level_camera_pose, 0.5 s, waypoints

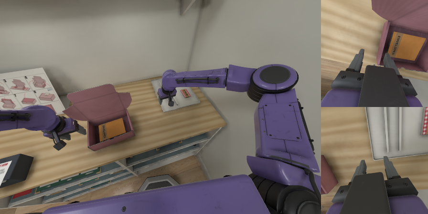R 28 523 458, -8 97 22, 94 0 34, 53. L -413 501 222, -7 98 16, 92 0 39, 60. Base. Head -8 52. Camera 1448, 0 79 61, 100 0 0
R507631365492597522594500534053 L397625305493598516592500539060 B500500500 E500500

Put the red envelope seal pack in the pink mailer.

R531634387492597522594500534067 L397625306 B500500499 E501500
